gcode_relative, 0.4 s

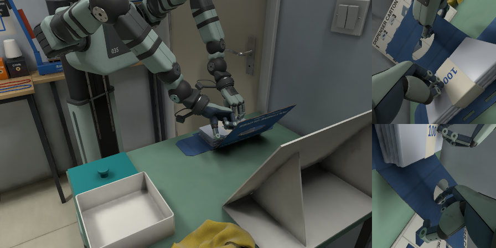R 612 -84 81, 67 -37 -64, 48 88 0, 26, tips 12 13 91, 13 67 92, 5 38 52, -8 36 47. L 547 75 47, 14 -5 -99, -87 48 -15, 0, tips 11 -37 101, 20 -41 105, 2 -40 104, -10 -42 102. Base. Camera 895 -732 516, -49 72 -48, 84 55 -4

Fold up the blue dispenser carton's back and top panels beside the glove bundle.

T1 G91 G1 X-21.9 Y11.4 Z15.4 A-7.8 B-13.6 C1.0 S11.3
T1 M100 (thumb) 1.8 -0.3 0.4
T1 M100 (ring) 0.0 1.3 -0.6
T2 G91 G1 X-0.1 Y0.4 Z0.0
